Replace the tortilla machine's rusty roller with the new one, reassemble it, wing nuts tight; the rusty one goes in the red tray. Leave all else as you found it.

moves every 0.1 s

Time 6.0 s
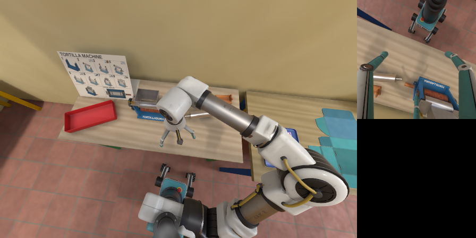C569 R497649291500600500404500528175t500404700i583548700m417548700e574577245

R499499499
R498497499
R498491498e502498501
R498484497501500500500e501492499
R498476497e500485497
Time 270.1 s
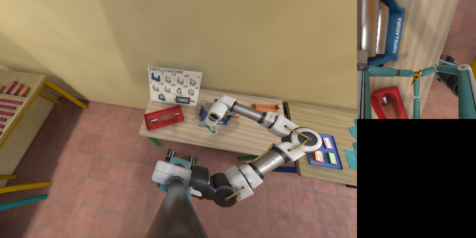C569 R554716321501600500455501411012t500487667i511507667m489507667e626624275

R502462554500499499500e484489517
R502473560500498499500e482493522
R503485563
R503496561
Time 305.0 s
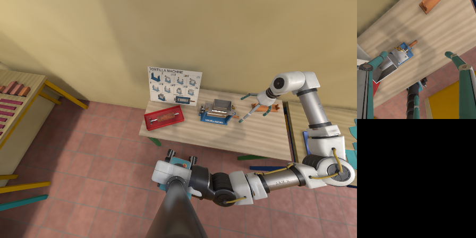C569 R614676333500600500526500403175t500403699i583548699m417548700e636620248

done
